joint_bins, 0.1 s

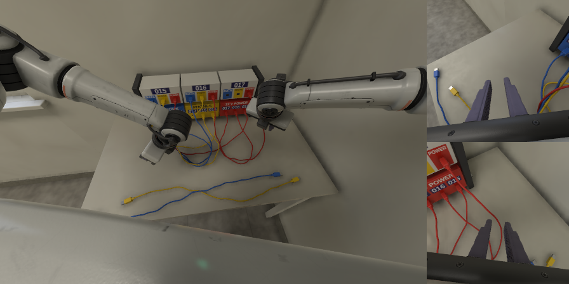R joints 98 24 -112 101 62 -79 110, 555 -144 158, 48 -24 -85, -45 -89 0, 27. L joints 101 30 -125 119 -104 99 -10, 380 290 131, 10 63 -77, 99 -15 1, 27. Torso joints 369. Base. Camera 142 11 579, 58 8 -81, 14 -99 0

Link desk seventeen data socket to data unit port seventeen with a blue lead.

126 128 129 134 129 119 144 53 126 136 124 135 125 128 137 54 128 128 128 128
